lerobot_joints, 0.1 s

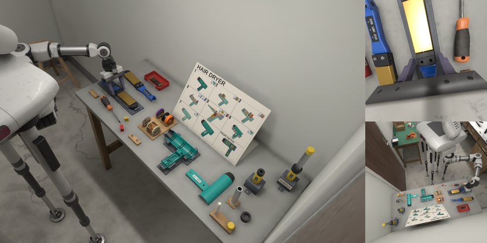R joints -63 98 89 115 66 76 58, 663 -29 37, -10 -32 -94, -96 30 0, 57. Torso joints 508. Base. Camera -140 -793 1021, 60 27 -75, 48 -87 7
{"j1.pos": -63.0, "j2.pos": 98.2, "j3.pos": 89.3, "j4.pos": 114.6, "j5.pos": 66.0, "j6.pos": 76.4, "j7.pos": 58.1, "grip.pos": 52, "t1.pos": 507.9, "forward.pos": 0.0, "left.pos": 0.0, "turn_left.pos": 0.0}

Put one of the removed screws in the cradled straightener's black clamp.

{"j1.pos": -63.1, "j2.pos": 98.7, "j3.pos": 88.5, "j4.pos": 114.5, "j5.pos": 65.2, "j6.pos": 76.9, "j7.pos": 58.0, "grip.pos": 52, "t1.pos": 507.9, "forward.pos": 0.0, "left.pos": -0.1, "turn_left.pos": 0.0}
